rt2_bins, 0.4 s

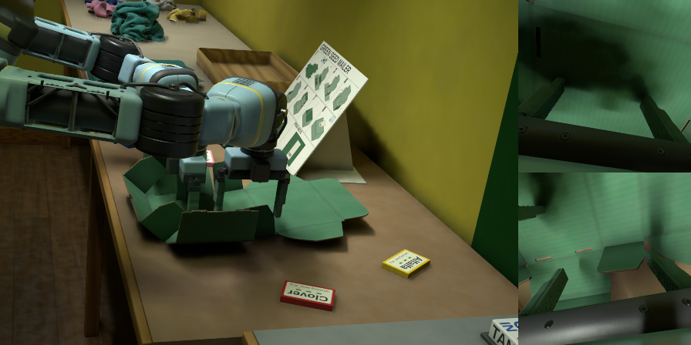R 600 -113 70, -2 1 -100, 100 3 -2, 110. L 511 32 15, 1 0 -100, 1 -100 0, 106. Base. Camera 185 -1386 660, 30 89 -36, 95 -27 12

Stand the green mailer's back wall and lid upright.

0 101 129 147 126 154 127 0 128 128 128 128 128 128 9 128 128 128
